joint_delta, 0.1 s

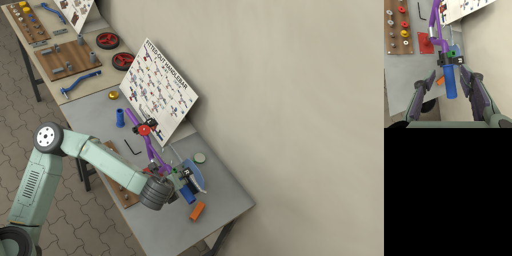R joints -50 117 70 114 96 101 -151, 736 -24 254, 54 32 -78, 84 -14 52, 55. Torso joints 600. Base. Camera 354 -441 1263, 44 45 -78, 82 -56 14

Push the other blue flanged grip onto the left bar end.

R377466440560521459627500 B500500500
